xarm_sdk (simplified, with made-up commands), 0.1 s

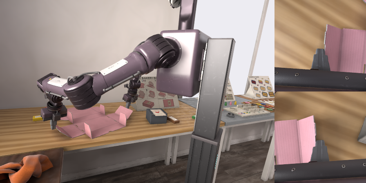R 486 -150 855, 33 -7 -94, -19 -98 0, 0. L 587 365 857, 34 -6 -94, -19 -98 -1, 0. Base. Camera -202 769 1261, 53 -81 -23, -83 -56 6
right.set_servo_cartesian([486.0, -150.4, 855.3, 179.9, -19.8, -11.1])
right.set_gripper_position(0)
left.set_servo_cartesian([587.5, 364.9, 856.7, -179.6, -20.3, -11.2])
left.set_gripper_position(0)
base.move(0.0, 0.0, 0.0)

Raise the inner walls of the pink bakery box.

right.set_servo_cartesian([490.5, -130.3, 868.8, 180.2, -19.8, -11.1])
right.set_gripper_position(2)
left.set_servo_cartesian([584.0, 345.7, 868.7, -180.0, -20.2, -11.2])
base.move(0.1, -0.1, 0.0)
